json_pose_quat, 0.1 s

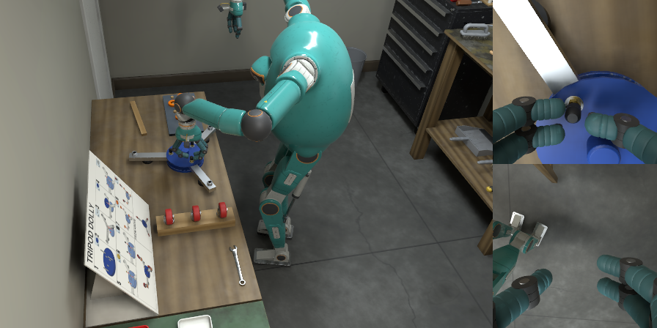R 307 -310 210, 0 0 -100, 47 -88 0, 40, tips 0 -29 145, 12 28 146, -12 28 146. L 359 399 48, -7 0 -100, 99 10 -6, 15, tips 0 17 129, 12 -16 131, -12 -15 130. Base. Camera 46 1694 1187, 6 -75 -66, -99 -13 5
{"right": {"position": [0.307, -0.310, 0.210], "rotation": [0.002, -0.970, -0.242, -0.001], "gripper": 0.040, "thumb": [0.000, -0.029, 0.145], "index": [0.012, 0.028, 0.146], "middle": [-0.012, 0.028, 0.146]}, "left": {"position": [0.359, 0.399, 0.048], "rotation": [0.026, -0.672, -0.740, 0.020], "gripper": 0.015, "thumb": [0.000, 0.017, 0.129], "index": [0.012, -0.016, 0.131], "middle": [-0.012, -0.015, 0.130]}, "base": [0.000, 0.000, 0.000]}

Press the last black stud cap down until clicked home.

{"right": {"gripper": 0.039, "index": [0.012, 0.027, 0.146]}, "left": {"position": [0.359, 0.399, 0.055], "index": [0.012, -0.015, 0.131], "middle": [-0.012, -0.016, 0.130]}}
